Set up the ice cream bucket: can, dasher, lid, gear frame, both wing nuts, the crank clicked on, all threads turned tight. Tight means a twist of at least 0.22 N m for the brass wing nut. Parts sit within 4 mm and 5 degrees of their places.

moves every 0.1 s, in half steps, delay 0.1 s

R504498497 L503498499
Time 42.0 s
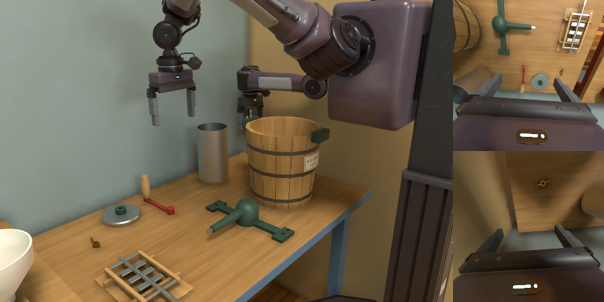C520 R524606617500600500431500427110e579551558 L465562485500600500431500427110e493472417

R505492498 L503494499
R505480498e496480498 L503482499e498482508
R504464500e496462498 L504464500e498466508
R505452498e497454501 L504452500e498456508
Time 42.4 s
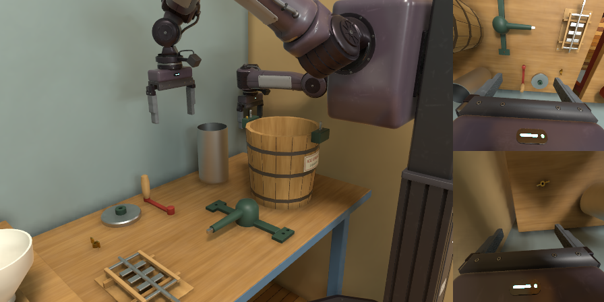C520 R524603617500600500431500427110e579550559 L465559485500600500431500427110e493471417

R506448496e499454502 L504448500e500456509
R505450498e497454501 L503450499e500456509
R504456500e496456498 L503458499e498460508
R504460500e496456498 L503462499e496462509
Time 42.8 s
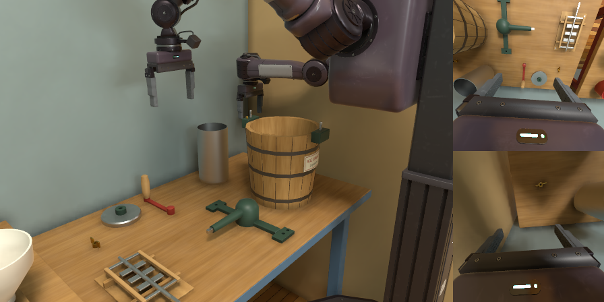C520 R524592617500600500431500427110e579540559 L465548485500600500431500427110e494461417

R505460498e496456498 L504460500e496460509
R506458496e496454498 L504458500e498458510
R505462498e495456496 L504462500e496460509
R505476498e494466493 L503476499e495470511
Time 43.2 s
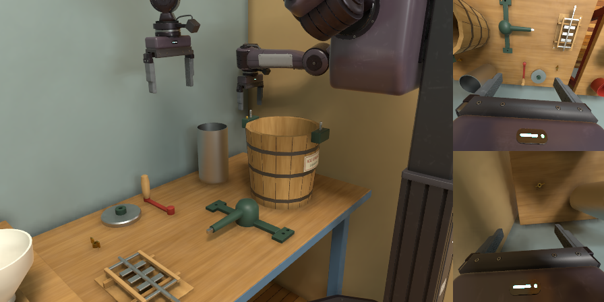C520 R524583617500600500431500427110e579529559 L465539485500600500431500427110e493450417

hold
hold
hold
hold
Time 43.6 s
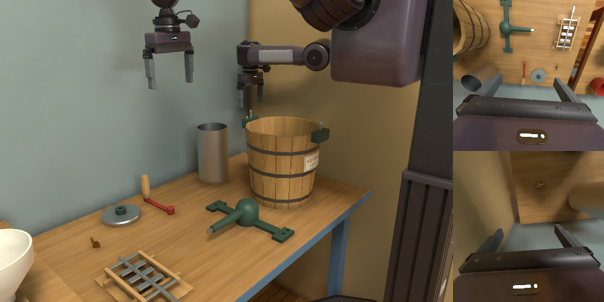C520 R524582617500600500431500427110e579527558 L465538485500600500431500427110e493448417

hold
L504498500 B499501502
B498504509
B495508520
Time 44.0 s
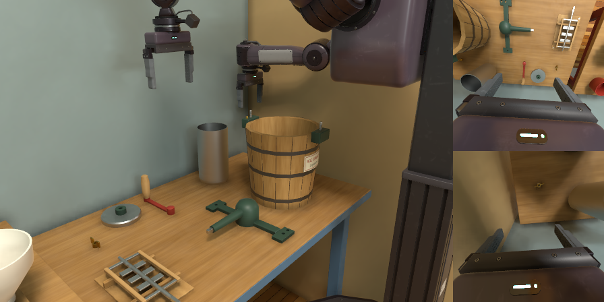C520 R523582616500600500432500427110e578527557 L465538483500600500432500427110e494448415

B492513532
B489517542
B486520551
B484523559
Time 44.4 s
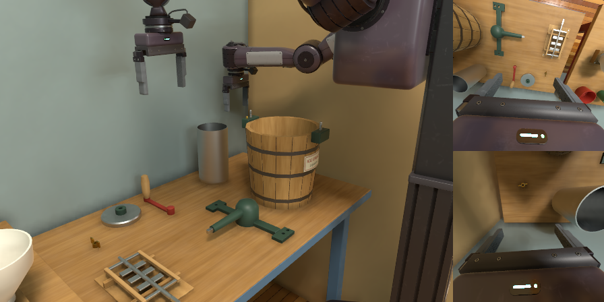C520 R506582600500600500440500420110e570528549 L463538462500600500440500420110e497448401

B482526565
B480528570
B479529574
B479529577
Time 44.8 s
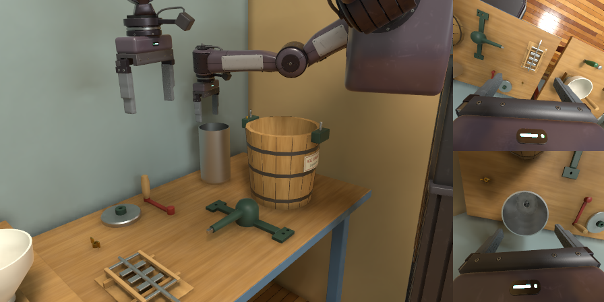C520 R476582557500600500460500408110e548528520 L466538412500600500460500408110e515448358

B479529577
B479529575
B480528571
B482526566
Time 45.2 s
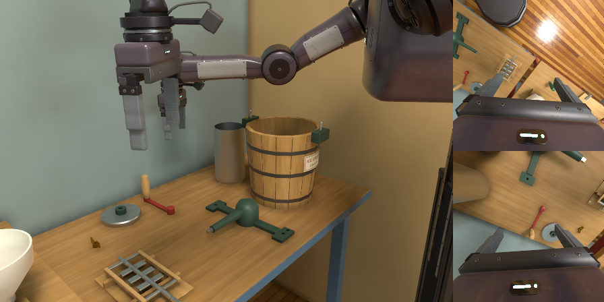C520 R458582514500600500480500402110e537528497 L478538371500600500480500402110e534448332

B483524561
B486521553
B488517544
B491513534
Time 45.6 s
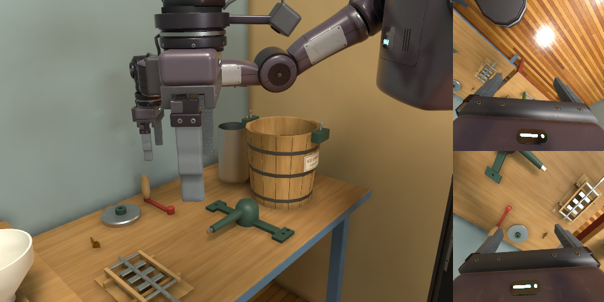C520 R451582475500600500498500400110e531527471 L496538337500600500498500400110e559448308

B494509523
B497505512
hold
hold
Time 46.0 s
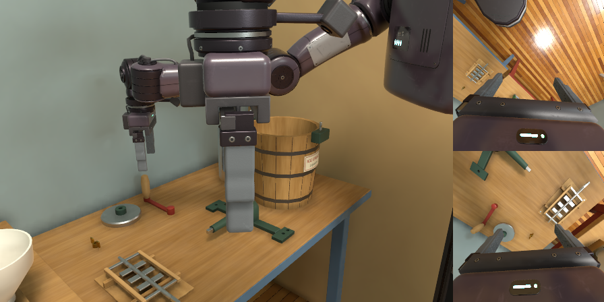C520 R450582462500600500504500400110e530527460 L503538327500600500504500400110e570448300

hold
hold
hold
L504498500
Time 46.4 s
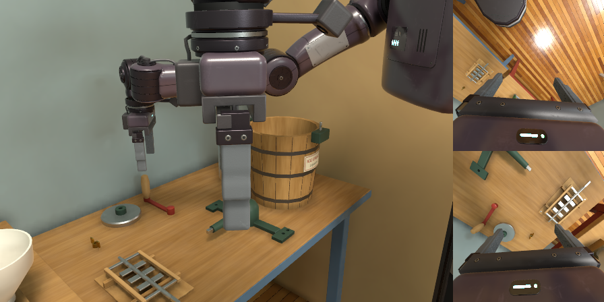C520 R449582462500600500504500400110e530527460 L503538328500600500504500400110e570448300

R502496505502498501500
R494490513507494503500
R481480522514490507500
R468470531523484508500e492486503
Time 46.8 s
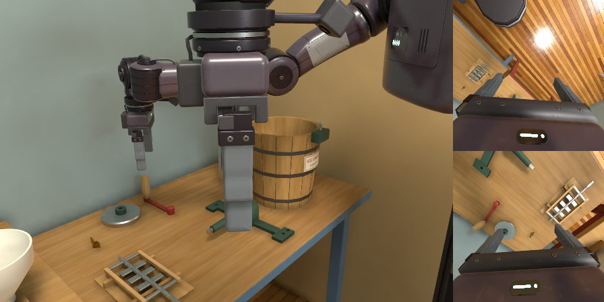C520 R448581463498600504507504400110e530527460 L503538327500600500504500400110e570448300

R457458535530478512500e491486505
R446446541536472517500e491482505
R432432541543468520500e489478506
R420420535547462522500e488476507
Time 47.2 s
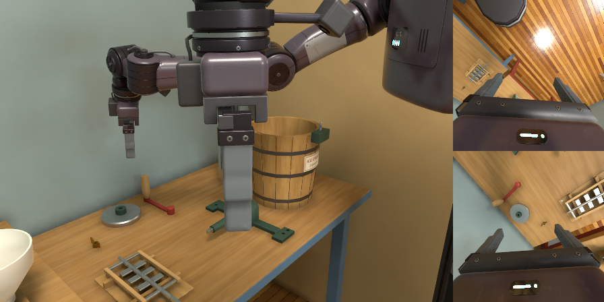C520 R434569472483593531526535410110e527523462 L503538327500600500504500400110e570448300

R411410525551458524500e487474509
R404398512554452525500e486470511
R401396495556448526500e488468512
R405400477555444524500e487468514
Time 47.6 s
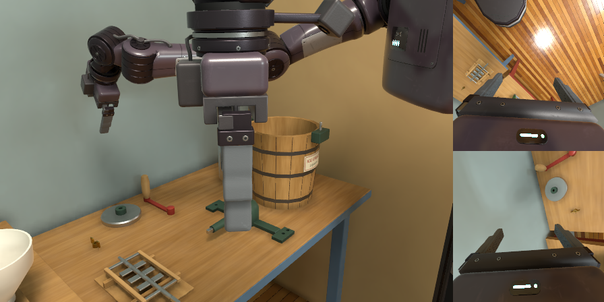C520 R412548474452570554543572445110e525517465 L503538327500600500504500400110e570448300

R414412458553440518500e489468515
R424428445551438513500e490466513
R438452438548438507500e491466514
R455480441545438499500e492468518
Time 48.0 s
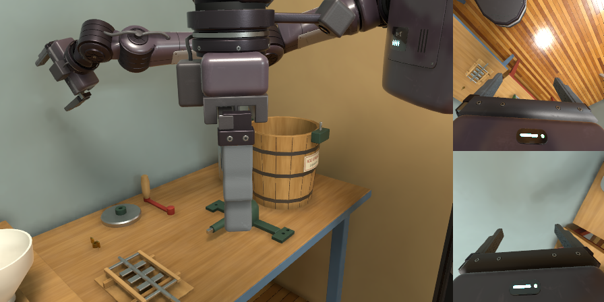C520 R394532462423543547548588499110e522511469 L503538327500600500504500400110e571448300

R472508452543442489500e492466516
R489532466538448480500e494466513
R508550488532456473500e494468513
R522562510529464467500e496472509
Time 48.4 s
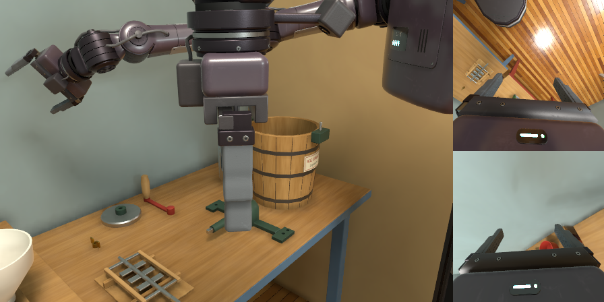C520 R390539454414544526551574544110e521504475 L503538327500600500504500400110e571448300

R535568534526472464500e497472507
R545566550522480462500e497472507
R551560561518488462500e497480505
R555550567514494465500e500482500
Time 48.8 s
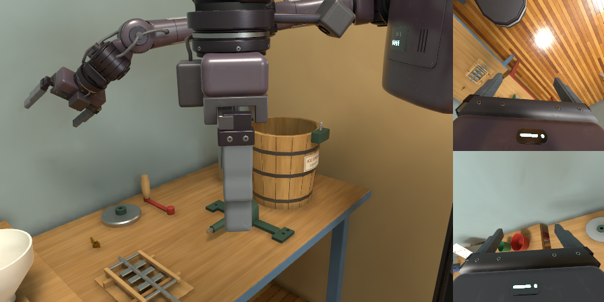C520 R399554464425562522560549564110e521498480 L503538327500600500504500400110e571448300

R555540567513498468500e499482497
R551530561511502472500e498488490
R544520552508504477500e498494490
R533512538505504485500e498498490
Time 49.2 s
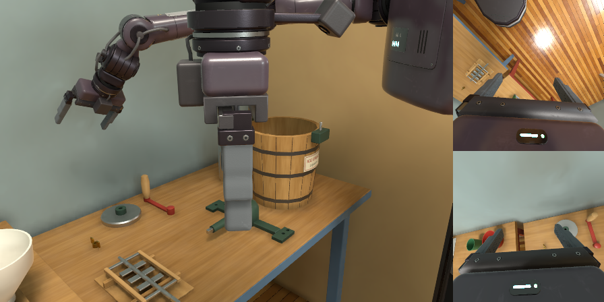C520 R408561477440575528568530567110e521494482 L503538328500600500504500400110e571448300

R524508524502502490500e499500488
R515502511
hold
hold
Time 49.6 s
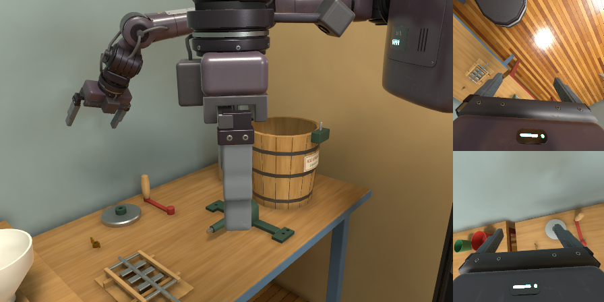C520 R411562480443577530570526566110e521493483 L503538328500600500504500400110e570448300

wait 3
R507498503
R509496504
R507496503
hold
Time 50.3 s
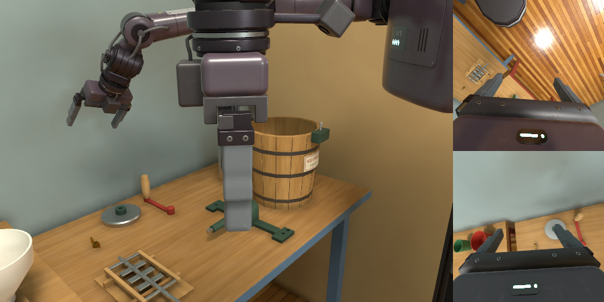C520 R412562480443577530570526566110e521493484 L503538328500600500504500400110e570448300

hold
R528510497498496490460
R554522497495494478460
R580532498491490467460
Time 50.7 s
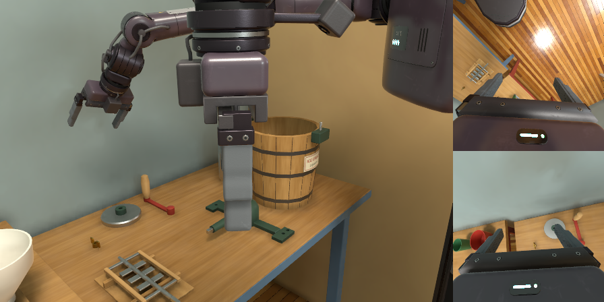C520 R415564479447580528570523568110e522493487 L503538327500600500504500400110e570448300

R597540495488486459500
R606546495487484456460
R610546492485482457460
R610544492483482457460
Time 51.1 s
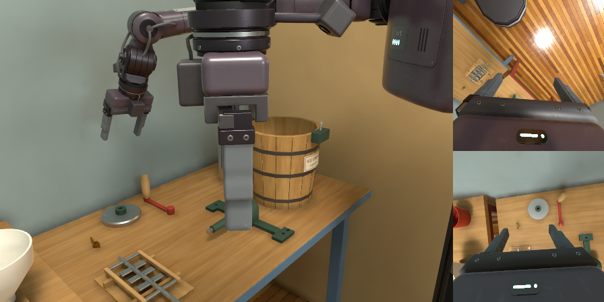C520 R436573478471594516567508574071e525494495 L503538328500600500504500400110e570448300

R605542492482484458472
R587534492485486466500e497506501
R564524495488490474500e496498494
R537510497493494486500
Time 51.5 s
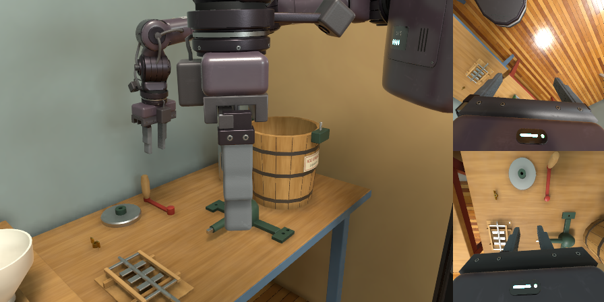C520 R455581476496600502559500581036e526495498 L503538328500600500504500400110e570448300

R515502500
hold
hold
hold
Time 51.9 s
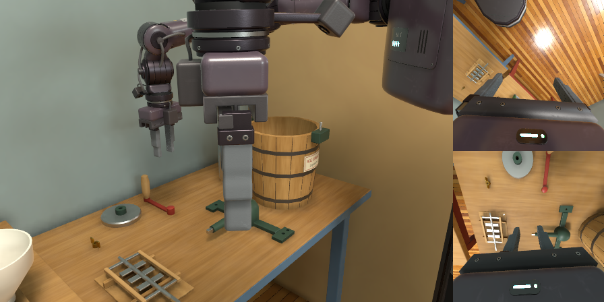C520 R458582476500600501558499582036e526495499 L503538328500600500504500400110e571449300

hold
R502500501
hold
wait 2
B501499496
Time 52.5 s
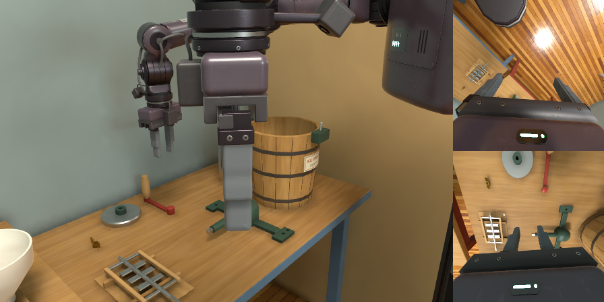C520 R458582476500600501558499582036e526495498 L503538328500600500504500400110e571449300

B504498486
B508495472
B512493459
B515490447
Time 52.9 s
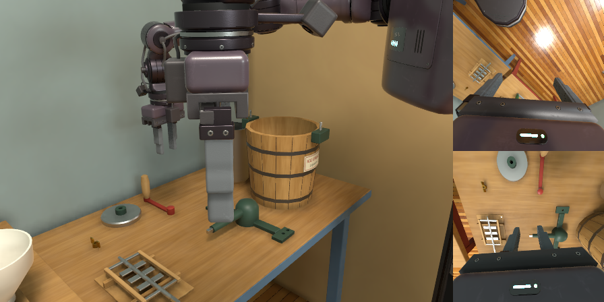C520 R460582486500600501563499578036e530495506 L496538335500600501498501400110e558449306

B518489438
B519488432
B520487429
B519487429
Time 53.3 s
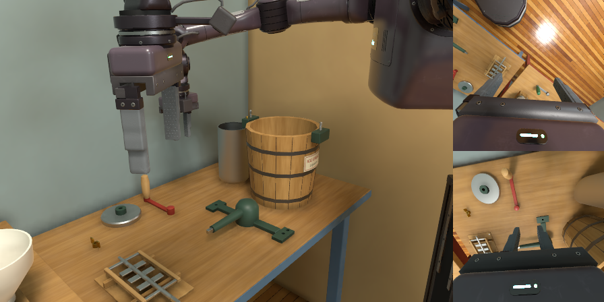C520 R469583521501600501577499564036e543495527 L474538366500600500478500402110e530449325

B518487432
B517489438
B515491448
B511493460
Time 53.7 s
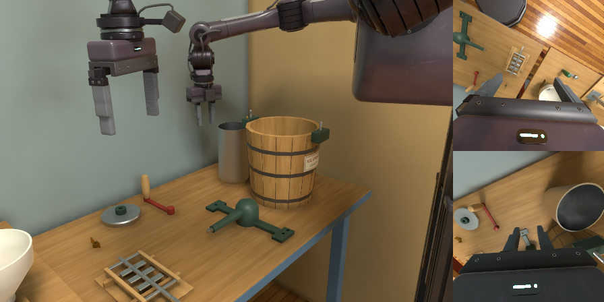C520 R486583553500600500588500548036e558495544 L460538400500600500459500409110e507449347

B507495473
B504498487
hold
hold
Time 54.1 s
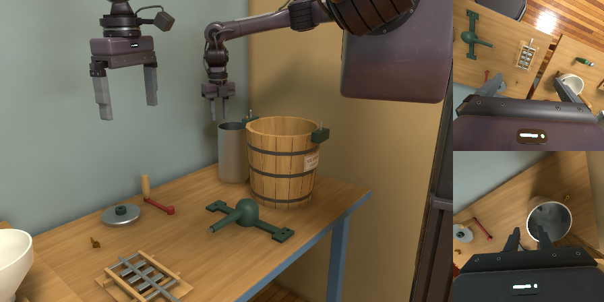C520 R493583564500600500591500541036e563495548 L457538413500600500453500412110e502449354

hold
hold
hold
hold
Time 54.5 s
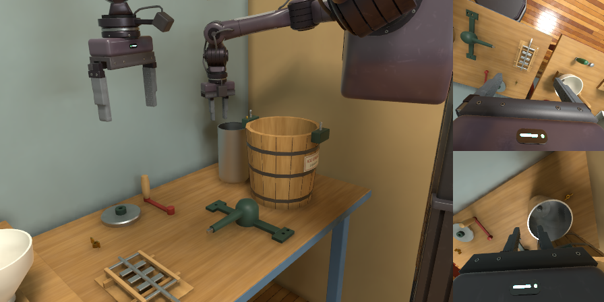C520 R493582563501600500591499541036e563495548 L457538412500600500453500412110e502449354

hold
hold
R504514497
R503532495e488508488
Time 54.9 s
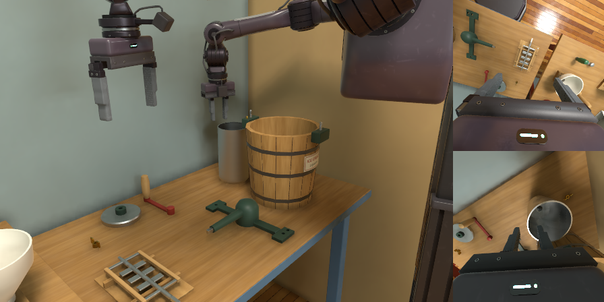C520 R493583563500600500591500541036e563496548 L457538412500600500453500412110e502449354

R503550495e483506485
R502554496499502502500e485514484
R504552497
R504544497
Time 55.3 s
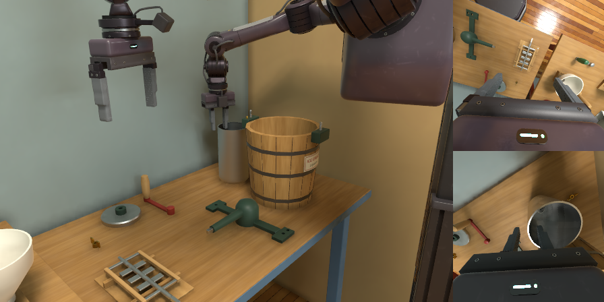C520 R493594562500600500591500541036e560499546 L457538412500600500453500412110e502448354

R505532498
R503514499
R503506499
hold
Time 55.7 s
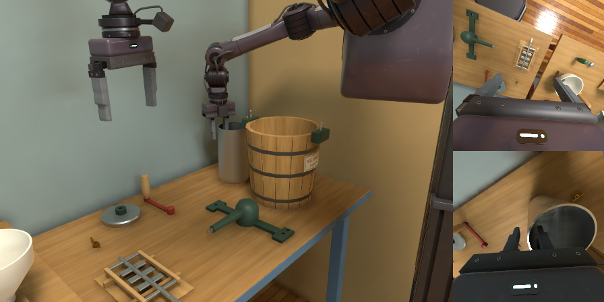C520 R493600562500600500591500541036e559501544 L457538412500600500453500412110e502449354

hold
R505498498500500500464
hold
R503498499
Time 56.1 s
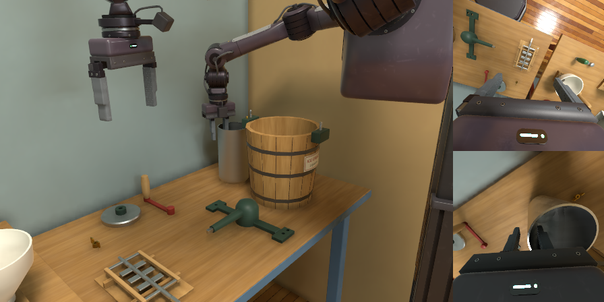C520 R493600562500600500591500541036e559502544 L457538412500600500453500412110e502449354

hold
hold
hold
hold
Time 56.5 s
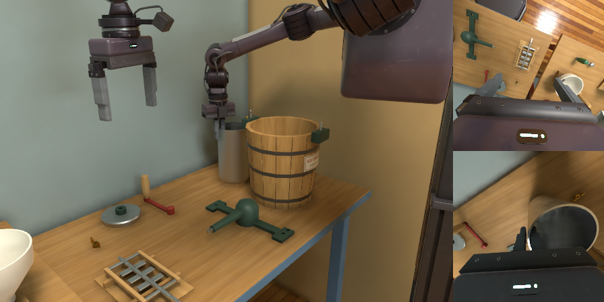C520 R493600562500600500591500541003e559502544 L457538412500600500453500412110e502449354

hold
hold
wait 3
R504496497
hold
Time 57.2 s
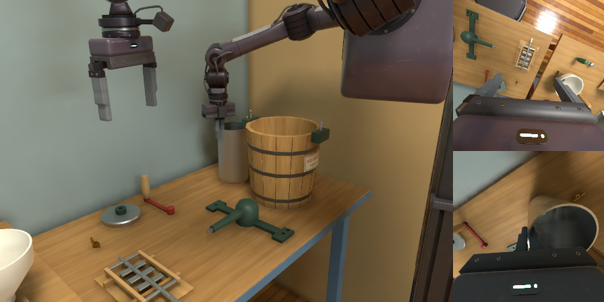C520 R493600562500600500591500541003e559502544 L457538412500600500453500412110e502449354

hold
hold
R503472499500498500500
R500444500
R493412506502496501500
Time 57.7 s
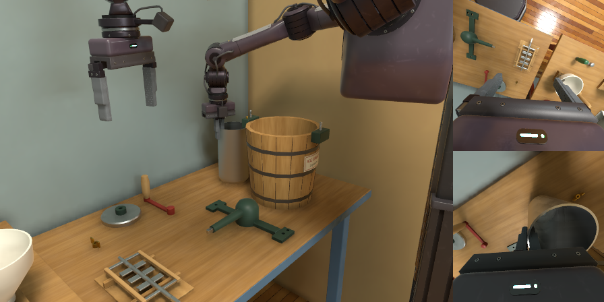C520 R492597562500600499591501541003e561499546 L457538412500600500453500412110e502449354

R489388506502492501500e487440494 Le495500511
R487374505500488500500e483420485
R488372503501488498500e475412473
R491370500503488499500e480414471
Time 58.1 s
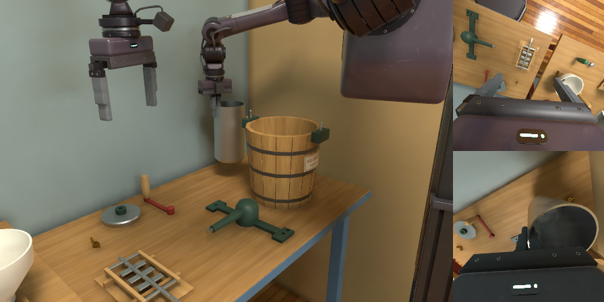C520 R489573564499600499588501547003e559482545 L457538412500600500453500412110e502449354

R495370496503488499500e488422470
R503372488502488501500e494422471
R512374484502488501500e502416468
R523380473503488499500e516412466
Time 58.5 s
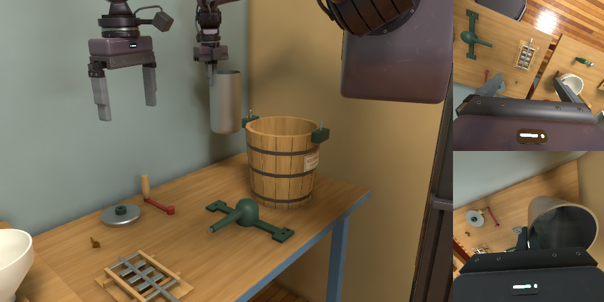C520 R488545562499600499583501555003e561463540 L457538412500600500453500412110e502448354

R534386461503488499500e529412467
R551398449500488500500e548420478
R564412439500488500500e562428485
R579436431501488498500e572444496
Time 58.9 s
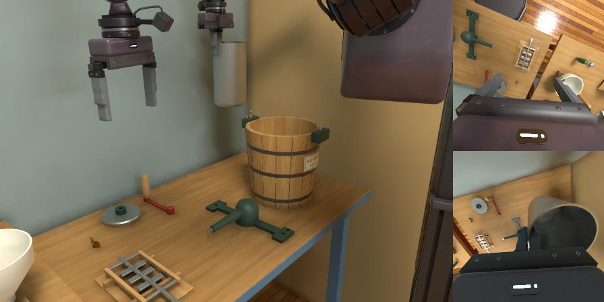C520 R494524554499600500579501562003e569448537 L457538412500600500453500412110e502449354

R587458423501488498500e579456502
R593482420500488500500e583470508
R595502421500488500500e578488517
R596520423501488498500e568508525
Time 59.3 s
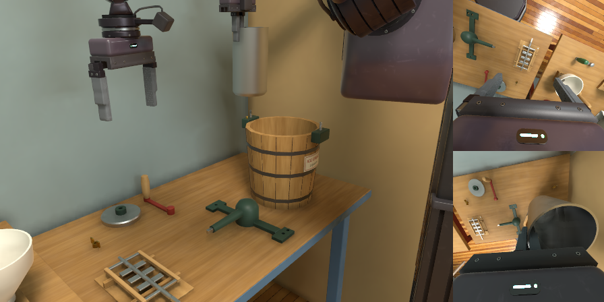C520 R515515536499600500572501570003e594438539 L457538412500600500453500412110e501448354

R593534429501488498500e556518526
R579546444501490498500e538530531
R559552459501492498500
R533548476
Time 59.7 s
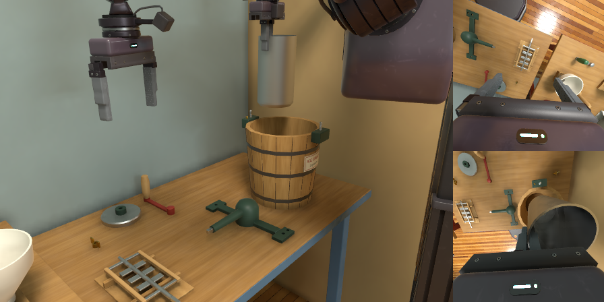C520 R534524522499600500566500575003e605444546 L457538412500600500453500412110e501448355

R516536490
R506516496
hold
hold
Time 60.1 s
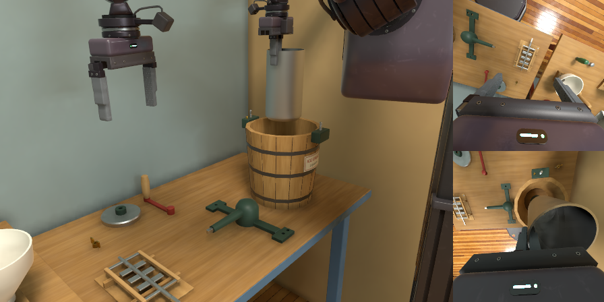C520 R536531520500600500565500576003e605446548 L457538412500600500453500412110e501448355

hold
R503512499501498498500
R504532502
R504556502
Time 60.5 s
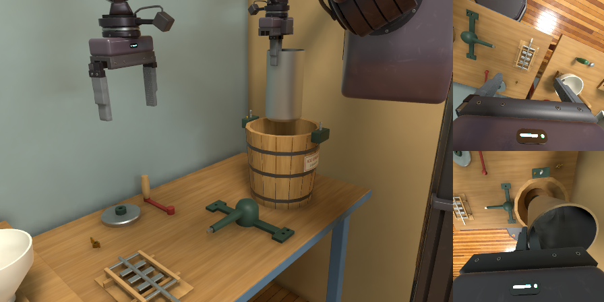C520 R537532520500600500565500576003e605447548 L457538412500600500453500412110e501448355

R504574502504500497500
R504590500e456538519
R504598500e456560528
R504604500e458568529
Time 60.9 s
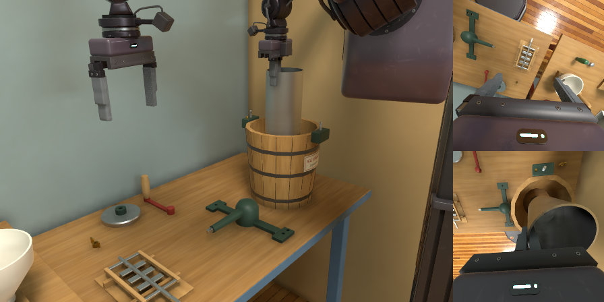C520 R537552520500600501564499577003e597458554 L457538412500600500453500412110e501449355

R503604499e458574524
R503604499501500498500e463584522
R504600500e468580516
R504586500e477572511
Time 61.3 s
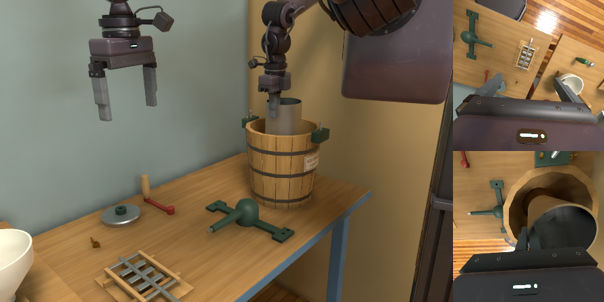C520 R537573520500600501564500577003e591471558 L457538412500600500453500412110e502449354

R503570499e480564504
R503550499
R504532497
R501518498
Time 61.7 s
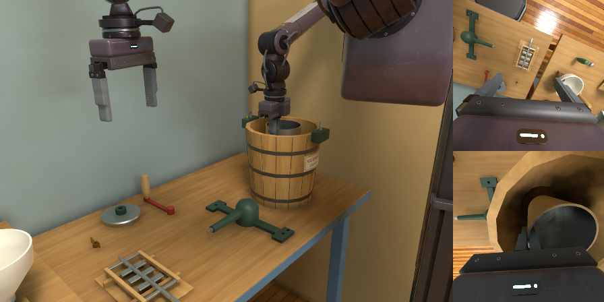C520 R537590520500600500564500577003e588485559 L457538412500600500453500412110e502449354

R503512499
R503504499
hold
hold
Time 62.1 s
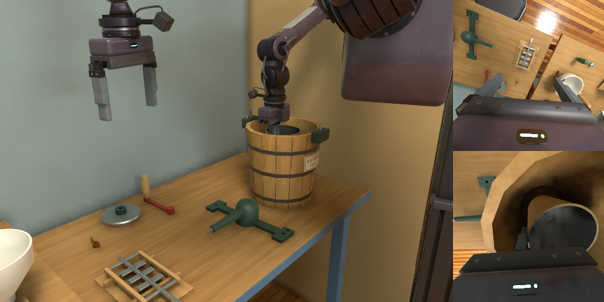C520 R537594520500600500564499577003e586487559 L457538412500600500453500412110e502449354

R504502502500500500527
hold
hold
hold
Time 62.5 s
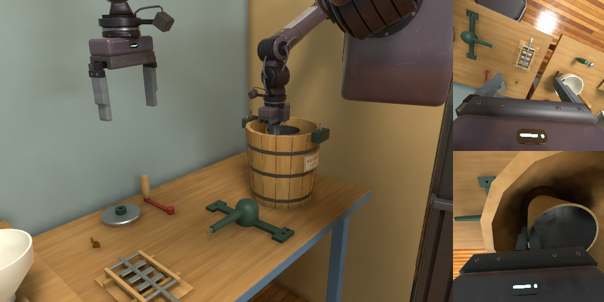C520 R537594520500600500564500577003e587487559 L457538412500600500453500412110e502449355

hold
hold
hold
hold
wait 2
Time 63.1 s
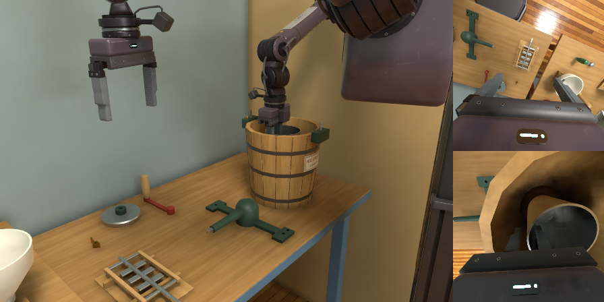C520 R537594520500600500564499577030e586487559 L457538412500600500453500412110e502449355

hold
hold
R500498500
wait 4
L502498496
L500496491502496501500
